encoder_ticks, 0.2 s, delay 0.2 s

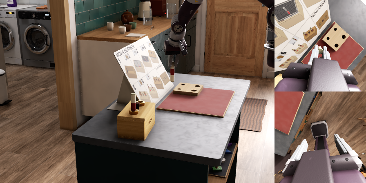R joints -23 8 27 115 0 30 23, 344 -66 1139, 0 0 -100, 0 -100 0, 94. L joints 20 49 22 71 44 21 -75, 599 330 1037, 42 -11 -90, -26 -96 0, 17. Torso joints 890. Base. Camera -934 1178 1495, 87 -38 -32, -40 -92 -1
1783,2142,2350,3358,2049,2390,2313,94,2281,2608,2303,2857,2546,2291,1198,17,890,0,0,2048

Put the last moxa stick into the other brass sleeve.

1782,2142,2350,3359,2048,2390,2314,94,2408,2524,2373,2892,2588,2333,1033,0,889,0,0,2048
